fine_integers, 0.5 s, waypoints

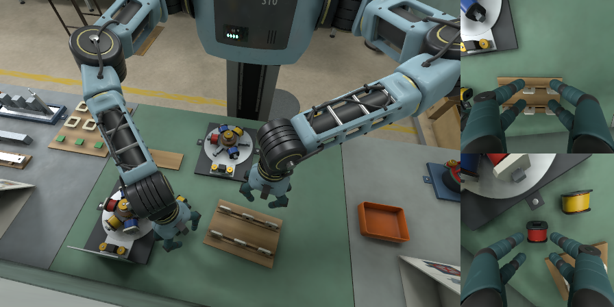R 588 -99 39, 5 8 -100, -87 49 0, 38, tips 19 -27 131, 19 27 131, -19 27 131, -19 -27 131. L 481 95 115, 0 0 -100, 15 99 0, 36, tips 18 26 131, 19 -26 131, -19 -26 131, -19 26 131. Base. Camera 704 50 647, -52 -9 -85, -18 98 0
58762,-9850,3943,-15441,26391,762,3836,1887,-2734,13090,1857,2722,13126,-1857,2708,13146,-1857,-2666,13126,48054,9464,11535,-2325,-31300,27,3626,1846,2618,13102,1857,-2628,13071,-1857,-2571,13096,-1857,2562,13089,0,0,0

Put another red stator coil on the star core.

58803,-9838,3235,-15435,26385,745,1329,1888,-585,12484,1857,-438,11948,-1857,-466,11945,-1857,483,11922,48071,9472,11573,-2325,-31299,27,3615,1846,2623,13098,1857,-2637,13065,-1857,-2584,13092,-1857,2551,13097,-19,-12,-1
